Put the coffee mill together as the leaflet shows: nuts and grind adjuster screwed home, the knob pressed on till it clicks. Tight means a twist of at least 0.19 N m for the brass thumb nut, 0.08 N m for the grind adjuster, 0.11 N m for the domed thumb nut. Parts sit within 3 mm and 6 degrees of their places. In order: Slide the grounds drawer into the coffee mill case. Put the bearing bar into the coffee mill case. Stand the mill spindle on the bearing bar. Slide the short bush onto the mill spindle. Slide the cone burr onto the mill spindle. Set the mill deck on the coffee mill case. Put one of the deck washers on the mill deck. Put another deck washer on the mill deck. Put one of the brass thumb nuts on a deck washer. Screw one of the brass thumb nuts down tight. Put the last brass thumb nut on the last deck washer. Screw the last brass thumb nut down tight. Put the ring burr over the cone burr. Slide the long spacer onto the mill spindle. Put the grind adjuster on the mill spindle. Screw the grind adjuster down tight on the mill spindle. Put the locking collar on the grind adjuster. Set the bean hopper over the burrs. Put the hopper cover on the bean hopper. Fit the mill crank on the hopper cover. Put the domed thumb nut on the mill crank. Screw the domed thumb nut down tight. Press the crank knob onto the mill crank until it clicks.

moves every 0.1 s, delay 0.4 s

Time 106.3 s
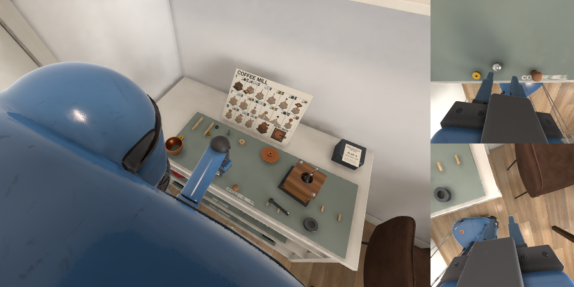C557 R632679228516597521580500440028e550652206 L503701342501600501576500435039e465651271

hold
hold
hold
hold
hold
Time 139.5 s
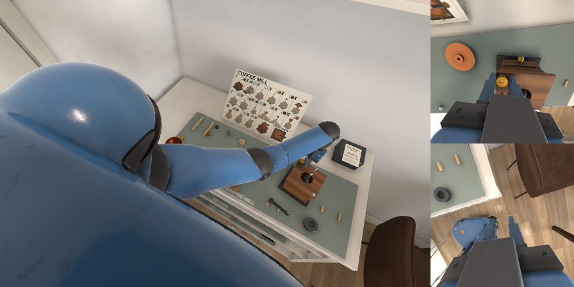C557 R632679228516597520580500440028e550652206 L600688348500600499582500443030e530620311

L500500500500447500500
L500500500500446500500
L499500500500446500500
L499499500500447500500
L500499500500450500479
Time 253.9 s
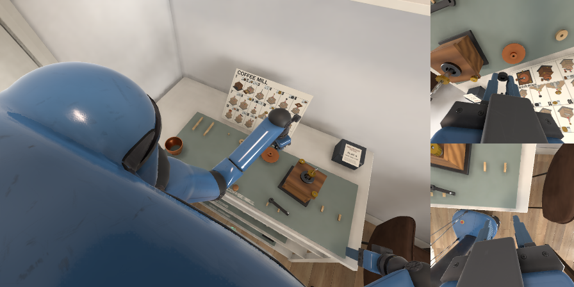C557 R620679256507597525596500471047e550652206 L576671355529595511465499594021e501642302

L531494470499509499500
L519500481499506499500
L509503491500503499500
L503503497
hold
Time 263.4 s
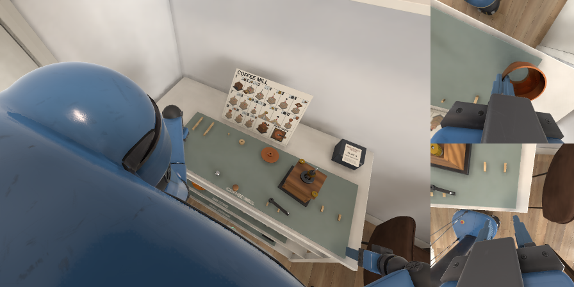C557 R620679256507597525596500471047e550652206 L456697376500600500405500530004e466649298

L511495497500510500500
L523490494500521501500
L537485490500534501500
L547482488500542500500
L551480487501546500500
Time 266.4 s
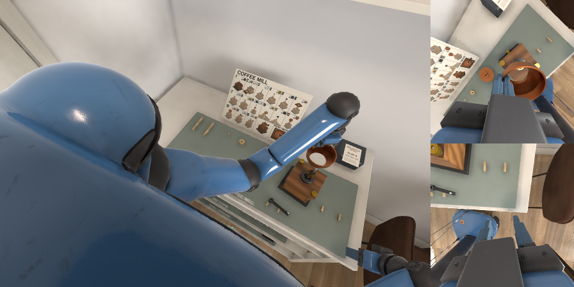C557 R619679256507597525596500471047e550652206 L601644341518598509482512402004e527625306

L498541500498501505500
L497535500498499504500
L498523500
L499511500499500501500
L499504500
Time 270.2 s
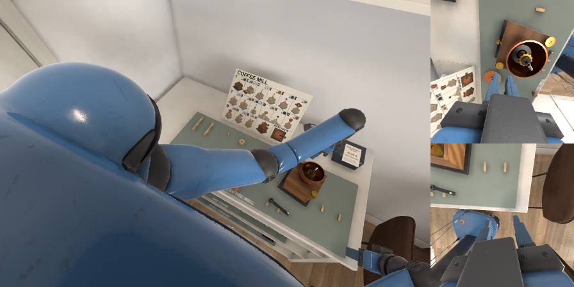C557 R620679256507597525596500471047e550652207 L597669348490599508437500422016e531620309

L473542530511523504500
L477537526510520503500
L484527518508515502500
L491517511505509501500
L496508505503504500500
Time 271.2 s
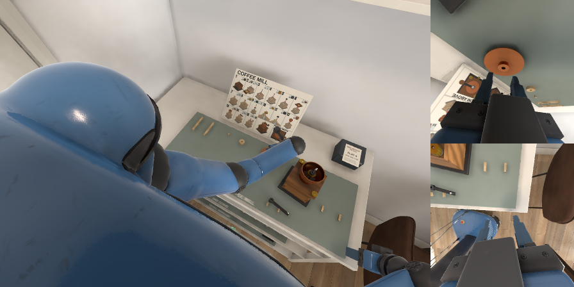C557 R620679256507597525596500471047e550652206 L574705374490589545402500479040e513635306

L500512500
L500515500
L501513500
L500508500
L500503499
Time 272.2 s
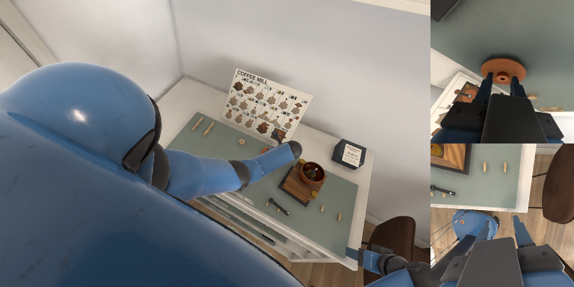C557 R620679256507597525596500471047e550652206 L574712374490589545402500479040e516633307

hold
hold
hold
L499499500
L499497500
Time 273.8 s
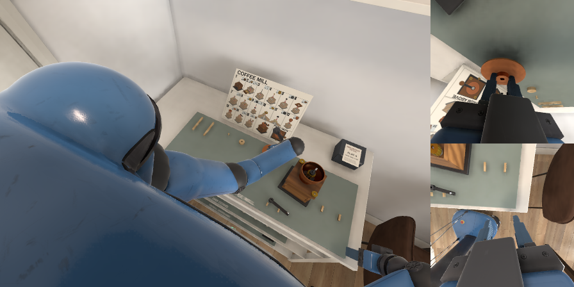C557 R620679256507597525596500471047e550652206 L574706374491589545402500480026e513635306

L513452478500502500500
L516445475500502500500
L517443473500502500500
L519445471500502501500
L522449467500502501500
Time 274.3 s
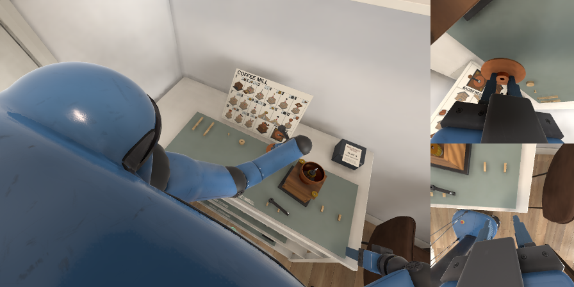C557 R620679256507597525596500471047e550652206 L578691367492589545402501481026e513637302

L526457461500503500500
L528467457500503500500
L528480457500503500500
L526492460500503500500
L519500470500503500500
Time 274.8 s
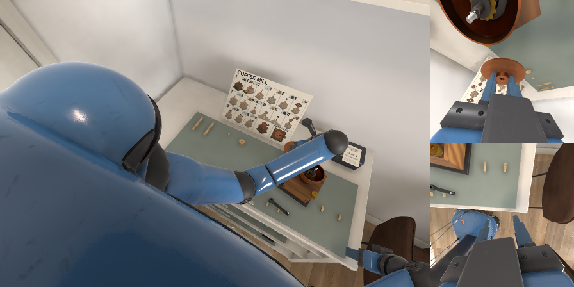C557 R620679256507597525596500471047e550652206 L590663349494589545401501486026e521633296

L511503483
L505503493
L501501498
hold
hold
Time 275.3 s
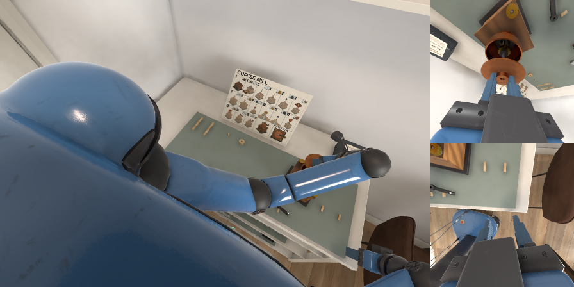C557 R619679256507597525596500471047e550652207 L601658331496589546400500491026e528629290

hold
L499501500
L499504500
L499505500
L500506500
L500508500
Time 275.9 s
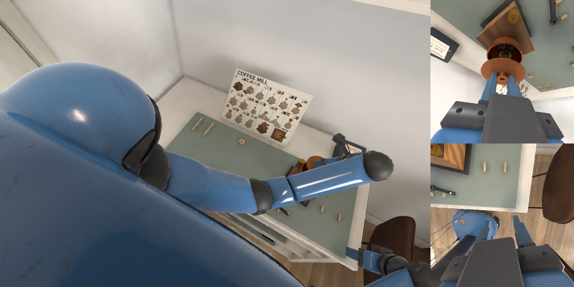C557 R619679256507597525596500471047e550652206 L602659330496589546400500491026e528629289

L500509500
L500509500
L500510500
L500511500
L499512499
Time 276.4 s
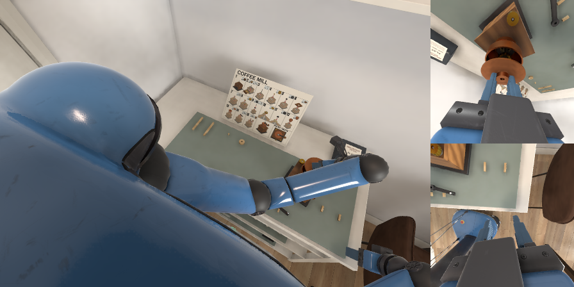C557 R620679256507597525596500471047e550652206 L602663331496589546400500491026e527629289

L499511499
L500507500
L500504500
hold
hold
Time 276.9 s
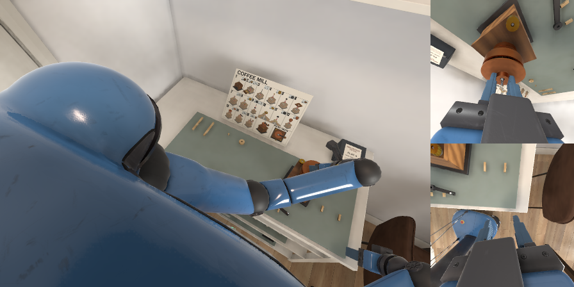C557 R620679256507597525596500471047e550652206 L602669330496589546400500491026e527630289

L500500500500500500512
hold
hold
hold
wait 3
L500496500500500499500
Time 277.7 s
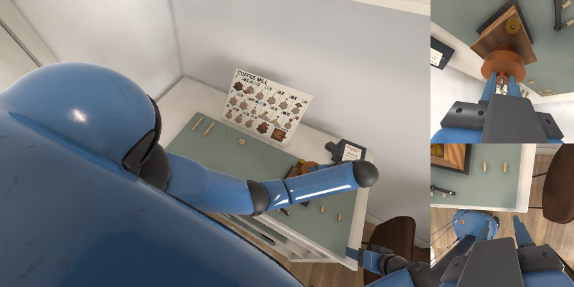C557 R620679256507597525596500471047e550652206 L602671331496589546400500491033e526630289

L499491499500500497500
L497478498500498496500
L494467495498495494490
L483472486493489492500
L470486477487482490500
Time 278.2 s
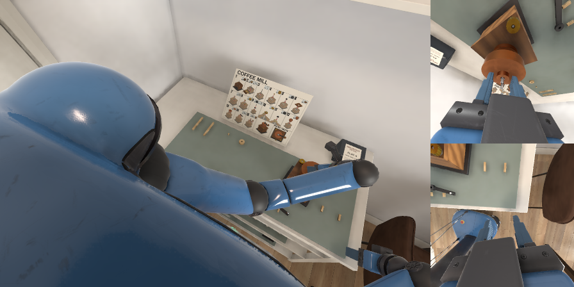C557 R619679256507597525596500471047e550652206 L602669330498589546400502491038e525631289

L462507472483477487500
L460527470481475486500
L464543473483478493500
L471554478485483501500
R501500500 L477562483488487503500
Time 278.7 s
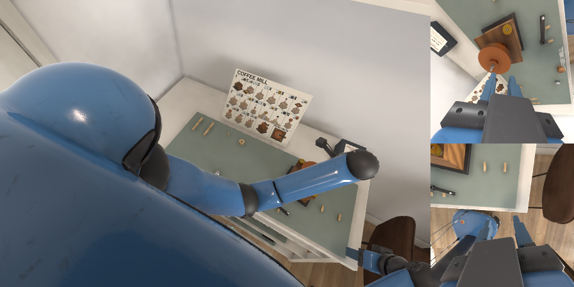C557 R619679256507597525596501471047e550652207 L590660321505595530408517464028e516638288

L482564486491489502500
L485559488492491501500
L487551491494492501500
L491536494496495502500
L495521497498498502500
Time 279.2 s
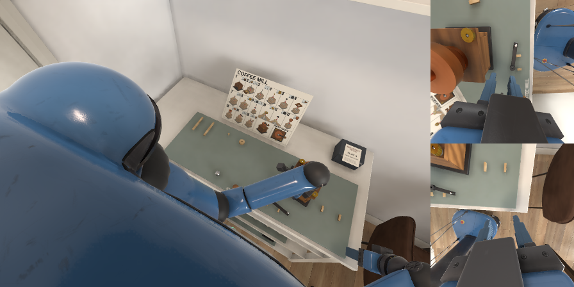C557 R620679256507597525596500471047e550652206 L575690309503600507425507434028e497647285

L499508499
hold
L500500500
hold
hold
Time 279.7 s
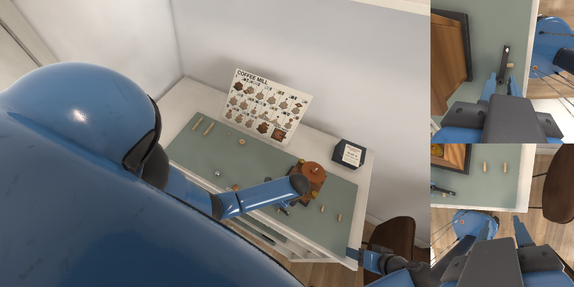C557 R620679256507597525596500471047e550652206 L571707306500600501431500427028e494648285

L500502500
L500505500
L500509501500499500500
L500512501
L499513500
L500513500
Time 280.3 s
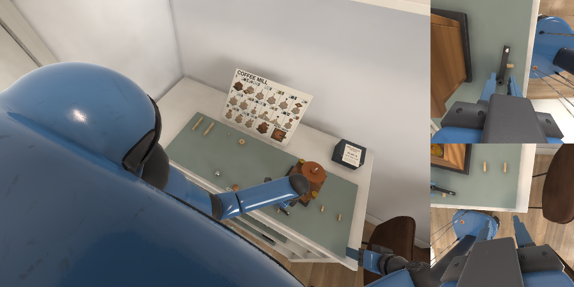C557 R620679256507597525596500471047e550652206 L571708306500600501431500428028e494648285

L500510500
L500506500
hold
hold
L500500500500500500478
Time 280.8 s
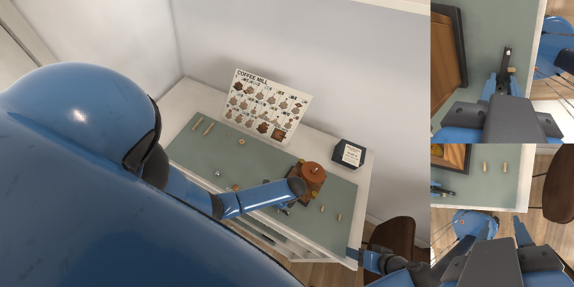C557 R620679256507597525596500471047e550652206 L571715307500600501432500427028e495648285

hold
hold
hold
hold
hold
L500499500
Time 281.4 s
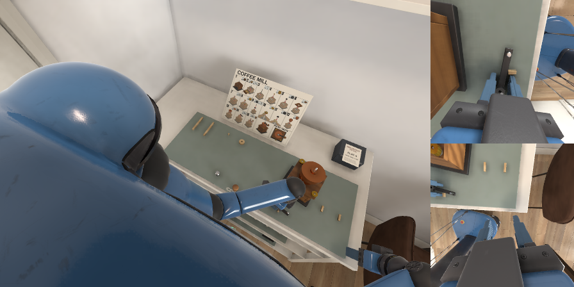C557 R620679256507597525596500471047e550652206 L571716307500600500432500427023e495648285

L500497500
L499493500
L499489500
L500487500
L500489500
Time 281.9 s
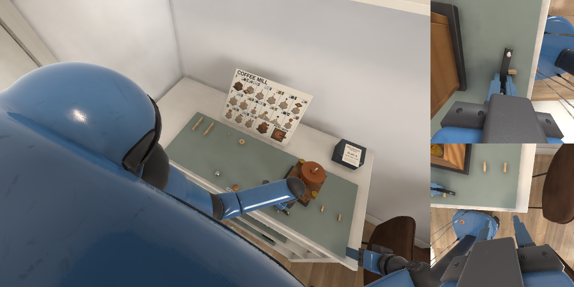C557 R620679256507597525596500471047e550652206 L571716307500600501432500427013e495648285

L500492500
L500496500
hold
hold
L501493501500497499500
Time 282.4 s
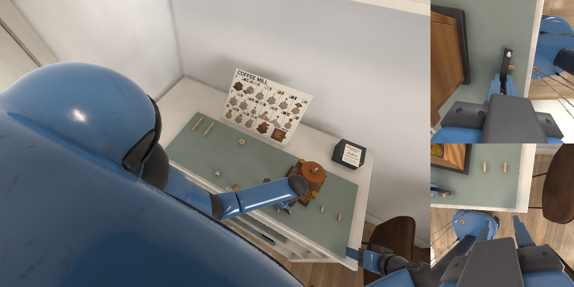C557 R620679256507597525596500471047e550652206 L571710307500600501432500427013e494648285

L503483503500492498500
L506467506501485497500
L509452508501478496500
L510443510500473495500
L511440512499471494500
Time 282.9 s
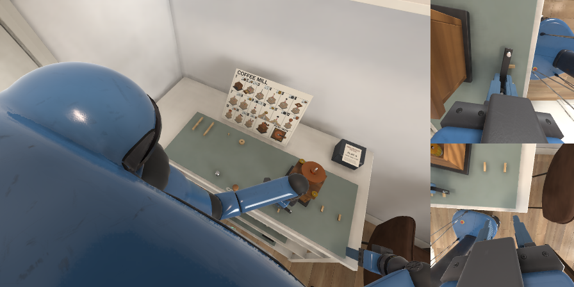C557 R620679256507597525596500471047e550652206 L571706307501600501436501423013e494648285

L512441513499469493500
L512446514498466492500
L514455515497463491500
L516466516496460490500
L516478517494457493500
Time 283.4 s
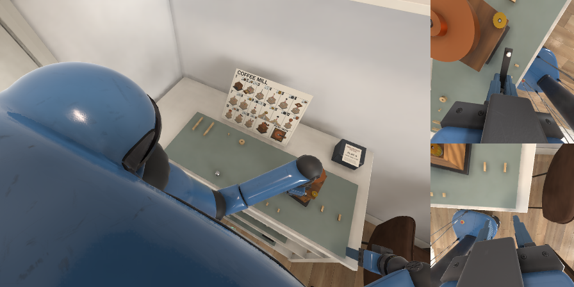C557 R620679256507597525596500471047e550652206 L577676313511599504483506402013e499646288

L515488518491454496500
L515495518490454499500
L514499518490454501500
L514500518491453502500
L514500517492453502500
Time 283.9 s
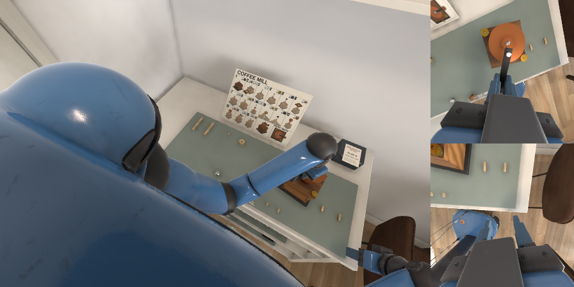C557 R620679256507597525596500471047e550652207 L585659323520598508559494420013e509641293

L513500517493453503500
L512501516493454505500
L510504514494461506500
L508507511496469506500
L505508507498480504500
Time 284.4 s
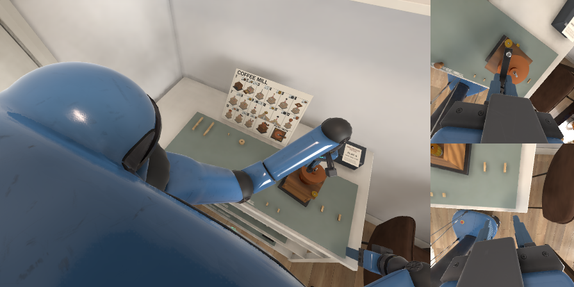C557 R620679256507597525596500471047e550652206 L592659331511599505599489490013e518635299

L503506503499490501500
L501503501500496500500
hold
hold
hold
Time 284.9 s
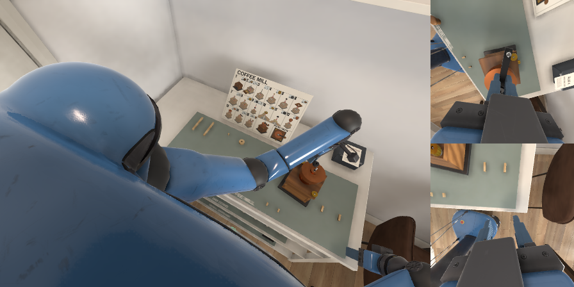C557 R620679256507597525596500471047e550652206 L597663338500600500588500548013e527625305

L502500496
L503500492
L503500492
L502500494
L501501497
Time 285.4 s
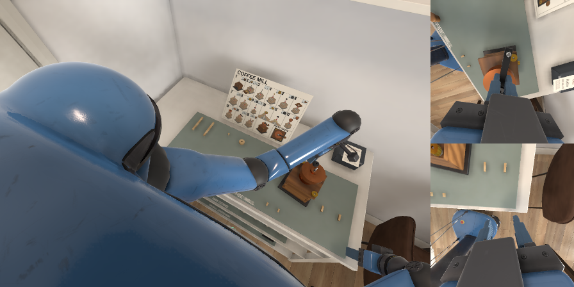C557 R620679256507597525596500471047e550652206 L598663337500600500587500549013e527625305

L500503499
L500506500
L500507500
L500507500
L500507499
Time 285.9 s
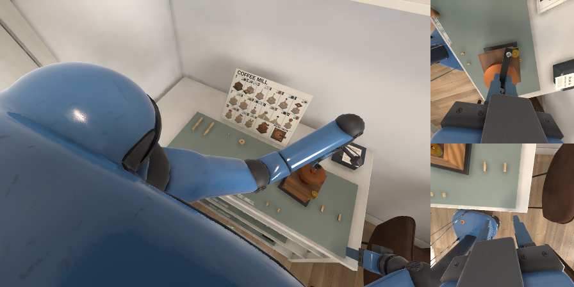C557 R620679256507597525596500471047e550652207 L599664335500600500587500549013e528625304

L499507499500499500500
L499506500500497500500
L498504499500489500500
L496502497500481500500
L496501496500478500500
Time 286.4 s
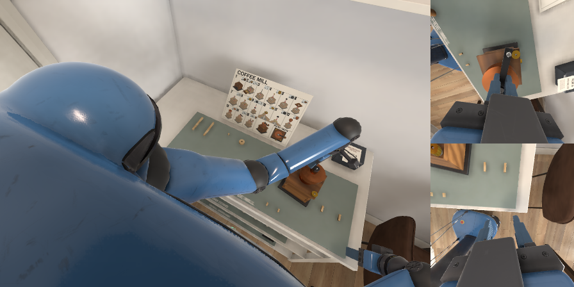C557 R620679256507597525596500471047e550652206 L599668334500600500587500549013e527626303

L496501497500479500500
L497500498500487500500
L499500499
hold
L500500500500500500500
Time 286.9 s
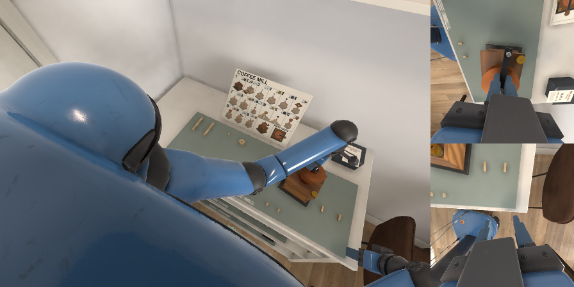C557 R620679256507597525596500471047e550652207 L597670333500600500567500575013e525628303

L500500500500500500512
hold
L500500500500500499500
L501497500501500497500
L499492501502501495500
L493483503503504495500
L484476507504508496500
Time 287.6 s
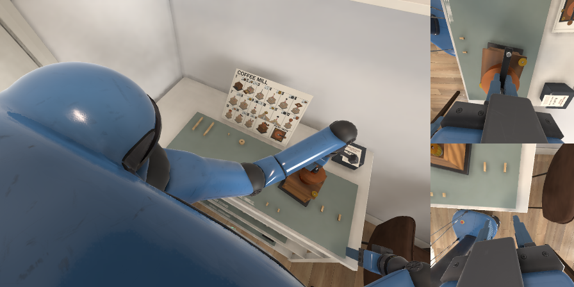C557 R620679256507597525596500471047e550652206 L597670333500600500564500577013e525628302

L469480513507514496500
L455488519510520495500
L445497522512525498500
L440504523513527501500
L438509523511526505500
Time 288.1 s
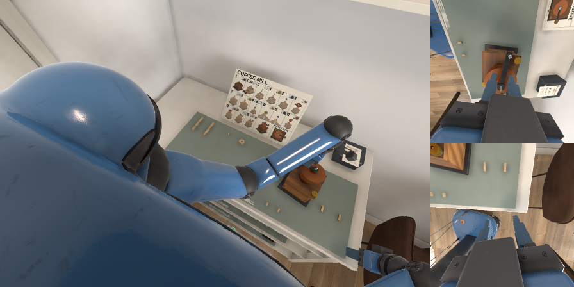C557 R620679256507597525596501471047e550652207 L592661335509599505570490570025e520632302

L437512522509525508500
L437514520507525510500
L437514519505525511500
L436514518504525510500
L436514516504525508500
